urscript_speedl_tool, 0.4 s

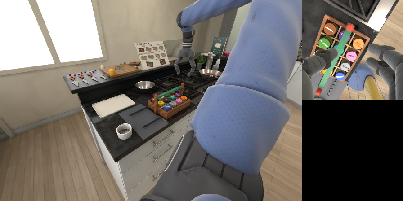R 249 283 867, 4 100 0, 90 -3 -44, 56, tips 0 -40 176, 15 39 178, -15 39 178. Base. Head -59 31. Camera 543, 0 52 85, 100 0 0

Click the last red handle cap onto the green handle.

speedl(in_tool([-0.014, 0.003, -0.016, 0.00, 0.00, 0.00]), a=5)
rq_move(160)
set_thumb([0.000, 0.000, 0.000])
set_index([0.000, 0.000, 0.000])
set_middle([0.000, 0.000, 0.000])
set_base([0.000, 0.000, 0.000])
set_head([0.00, 0.00])
